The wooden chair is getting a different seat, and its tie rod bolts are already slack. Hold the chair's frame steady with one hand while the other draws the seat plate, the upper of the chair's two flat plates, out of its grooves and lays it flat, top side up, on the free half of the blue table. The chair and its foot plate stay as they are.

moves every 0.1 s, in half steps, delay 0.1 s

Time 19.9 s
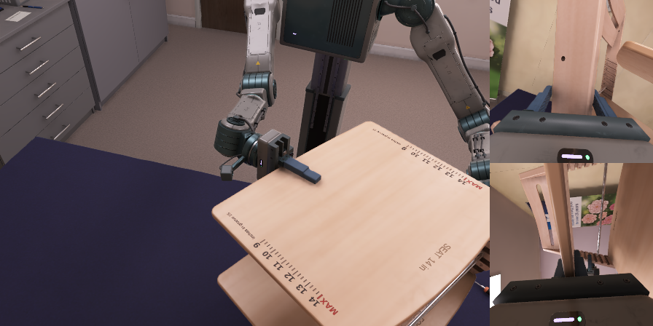C543 R534634380575496434503600498010e510659503 L623658360472503404410465525075e677681491

R457496547
R434502560497498495500
R412508568494496495500
R396512575495494496500
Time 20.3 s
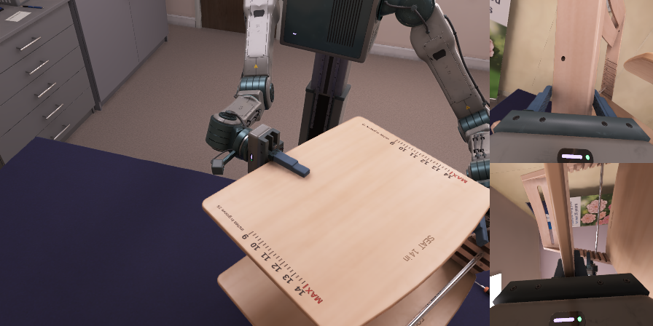C543 R528635386575497434502600498010e507665506 L623658360472503404410465525075e677681491

R385516582495496496500 L499496504
R384516586495498496500
R383516591
R386518593494498495500
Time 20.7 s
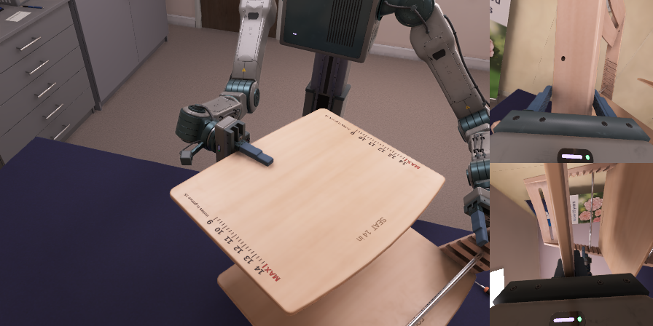C543 R510639398578499437501600499010e496672513 L623658360472503404410465525075e677681492

R388520594
R389522596495500493500
R391526597495504493500
R392530598
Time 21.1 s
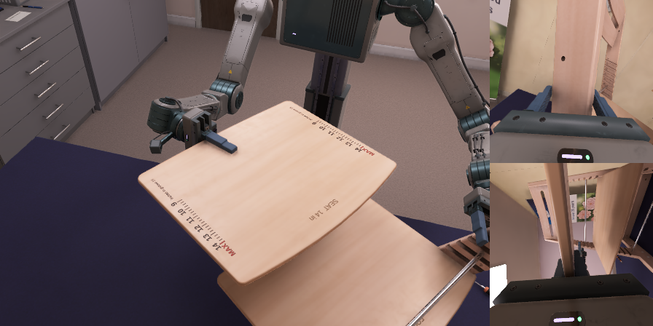C543 R492643412578499438501600499010e483679523 L623658360472503404410465525075e677681492

R394534600495506493500
R397540599495506493500
R400544599495508493500
R402548599495510493500
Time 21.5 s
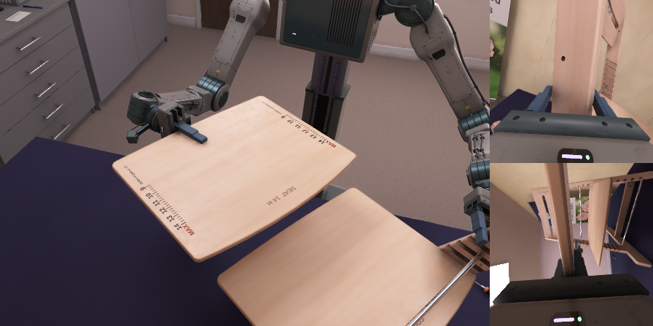C543 R475650427577499436501600499010e471685537 L623658360472503404410465525075e677681491

R405552598495512493500
R408556601495512493500
R413562602495512493500
R416564601495512493500
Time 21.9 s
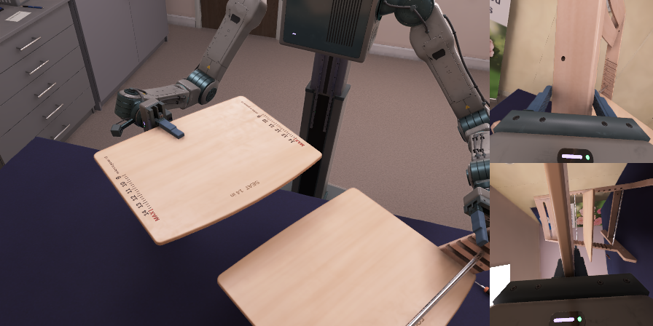C543 R459659442573499432501600499010e461690555 L623658360472503404410465525075e677681491

R420568602497512495500
R423570602497512495500
R426572605497514495500
R429574604495514493500
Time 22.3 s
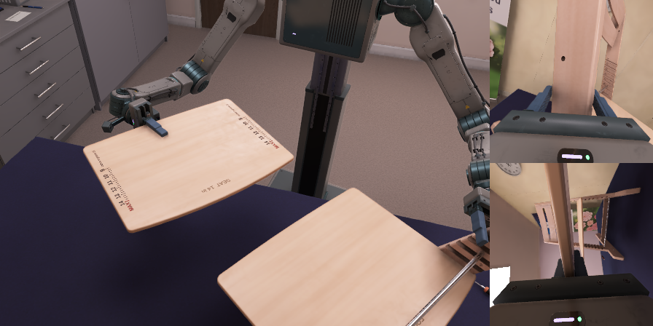C543 R446671458568499427501600499010e453691575 L623658360472503404410465525075e677681491

R430576606495514493500
R435576607495514493500
R435576607495516496500
R439576608495518496500
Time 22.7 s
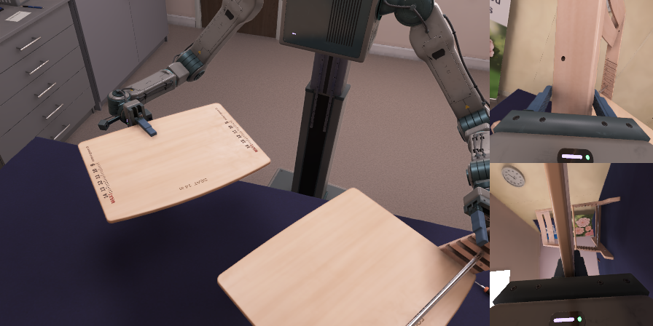C543 R434684474563498422502600499010e449690594 L623658360472503404410465525075e677681491

R439578608495518496500
R442578610495518493500
R443578608495520493500
R446578611497522495500
